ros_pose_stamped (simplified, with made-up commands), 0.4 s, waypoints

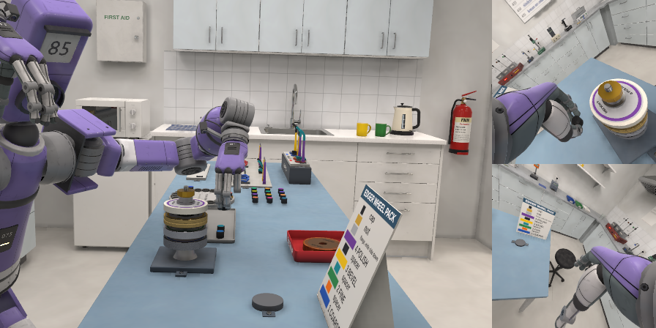R 370 -198 364, 0 0 -100, 100 0 0, 96, tips 15 -12 123, 21 106 124, 4 106 125, -13 107 122. L 457 258 148, 1 0 -100, -42 91 0, 15, tips 16 -32 124, 24 -62 125, 6 -61 125, -10 -42 57. Base. Camera 1038 -720 427, -47 87 -17, 88 48 3
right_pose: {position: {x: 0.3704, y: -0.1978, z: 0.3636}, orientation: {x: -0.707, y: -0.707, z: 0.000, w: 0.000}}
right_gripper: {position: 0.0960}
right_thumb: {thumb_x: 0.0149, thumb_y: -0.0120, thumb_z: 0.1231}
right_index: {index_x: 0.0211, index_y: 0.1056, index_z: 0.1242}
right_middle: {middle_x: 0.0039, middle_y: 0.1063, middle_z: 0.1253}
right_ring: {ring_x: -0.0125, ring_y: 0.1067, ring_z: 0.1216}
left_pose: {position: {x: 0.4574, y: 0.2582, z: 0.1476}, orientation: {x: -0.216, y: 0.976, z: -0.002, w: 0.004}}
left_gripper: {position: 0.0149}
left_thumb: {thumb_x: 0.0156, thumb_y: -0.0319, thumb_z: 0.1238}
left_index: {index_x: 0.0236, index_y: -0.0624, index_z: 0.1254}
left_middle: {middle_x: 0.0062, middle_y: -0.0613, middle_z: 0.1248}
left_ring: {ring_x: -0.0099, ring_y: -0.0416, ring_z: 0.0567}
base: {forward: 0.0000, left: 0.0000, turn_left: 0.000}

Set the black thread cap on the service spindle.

right_pose: {position: {x: 0.3704, y: -0.1978, z: 0.3638}, orientation: {x: -0.707, y: -0.707, z: 0.000, w: 0.000}}
left_pose: {position: {x: 0.3969, y: 0.2304, z: 0.2073}, orientation: {x: -0.215, y: 0.977, z: -0.002, w: 0.002}}
left_gripper: {position: 0.0001}
left_thumb: {thumb_x: 0.0164, thumb_y: -0.0420, thumb_z: 0.1210}
left_index: {index_x: 0.0227, index_y: -0.0569, index_z: 0.1233}
left_middle: {middle_x: 0.0060, middle_y: -0.0576, middle_z: 0.1233}
left_ring: {ring_x: -0.0099, ring_y: -0.0416, ring_z: 0.0566}
base: {forward: -0.0002, left: 0.0000, turn_left: 0.000}
